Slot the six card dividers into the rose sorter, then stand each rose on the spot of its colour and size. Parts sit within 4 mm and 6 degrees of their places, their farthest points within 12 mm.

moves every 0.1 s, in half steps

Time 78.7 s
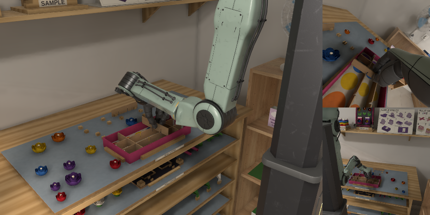C524 R496647528506600507570491570000t520546648i530563650m508563649r487552568e539595443

R500512500
R500512500
R500512500
R500514500
R500514500
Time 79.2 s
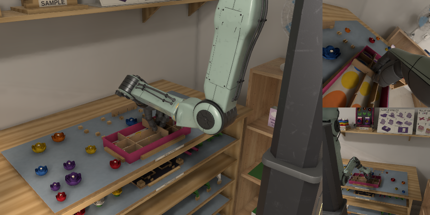C524 R496650528506600507570491570000t520546648i530563650m508563650r487552568e539595443

R500514500t501515495
R500512500
R500512500
R500514500
R500514500
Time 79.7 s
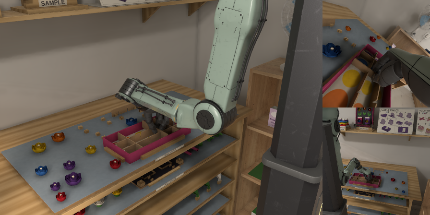C524 R496653528506600507571491570000t519546648i530563650m508563649r487552568e539595443

R500514500
R502514501
R502512501
R500510500
hold
